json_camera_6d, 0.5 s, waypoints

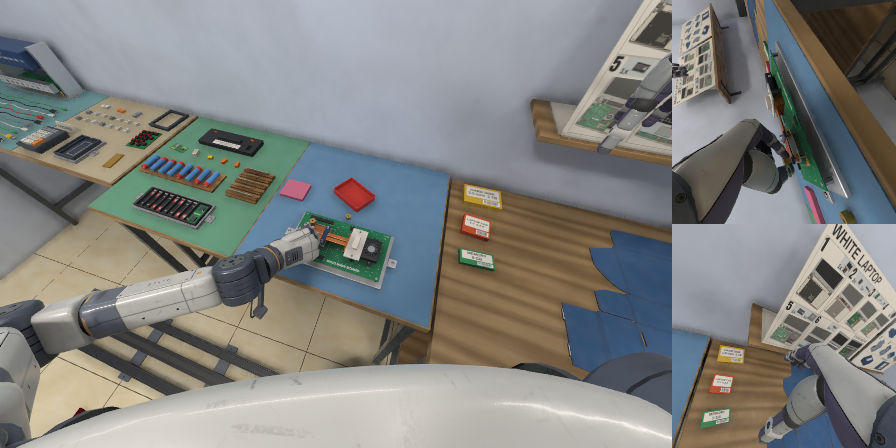R 416 -140 360, 0 59 81, 73 -55 40, 96, tips 15 -12 123, 21 106 124, 4 106 125, -13 107 122, -28 104 102. L -79 29 622, -5 -40 92, -100 4 -3, 0, tips 15 -38 123, 16 -61 125, 7 -44 69, -10 -40 62, -21 -40 56. Base. Head -5 54. Camera 575, 0 -59 -81
{"right": {"position": [0.416, -0.140, 0.360], "rotation": [-0.685, -0.590, 0.428, 0.729, -0.553, 0.404], "gripper": 0.096, "thumb": [0.015, -0.012, 0.123], "index": [0.021, 0.106, 0.124], "middle": [0.004, 0.106, 0.125], "ring": [-0.013, 0.107, 0.122], "little": [-0.028, 0.104, 0.102]}, "left": {"position": [-0.079, 0.029, 0.622], "rotation": [0.026, 0.915, 0.402, -0.999, 0.043, -0.032], "gripper": 0.000, "thumb": [0.015, -0.038, 0.123], "index": [0.016, -0.061, 0.125], "middle": [0.007, -0.044, 0.069], "ring": [-0.010, -0.040, 0.062], "little": [-0.021, -0.040, 0.056]}, "base": [0.000, 0.000, 0.000], "head": [-0.089, 0.941]}

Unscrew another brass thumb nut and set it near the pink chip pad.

{"right": {"position": [0.417, -0.140, 0.361], "rotation": [-0.685, -0.590, 0.427, 0.729, -0.553, 0.405], "gripper": 0.096, "thumb": [0.015, -0.012, 0.123], "index": [0.021, 0.106, 0.124], "middle": [0.004, 0.106, 0.125], "ring": [-0.013, 0.107, 0.122], "little": [-0.028, 0.104, 0.102]}, "left": {"position": [-0.075, 0.029, 0.622], "rotation": [0.095, 0.905, 0.415, -0.981, 0.155, -0.113], "gripper": 0.000, "thumb": [0.023, -0.084, 0.091], "index": [0.029, -0.011, 0.087], "middle": [0.007, -0.044, 0.064], "ring": [-0.010, -0.041, 0.057], "little": [-0.021, -0.041, 0.052]}, "base": [0.000, 0.000, 0.000], "head": [-0.089, 0.941]}
